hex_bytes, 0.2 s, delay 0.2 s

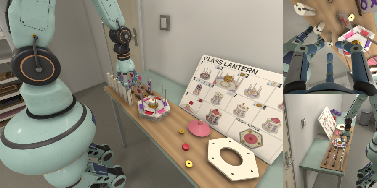R -99 367 605, 0 100 0, 86 0 -50, 34, tips 0 -25 146, 22 13 146, -22 13 146. Base. Camera 513, -4 58 81, 100 7 0

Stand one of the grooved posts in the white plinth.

800800800800800800C14800800800800800800800800800800800800
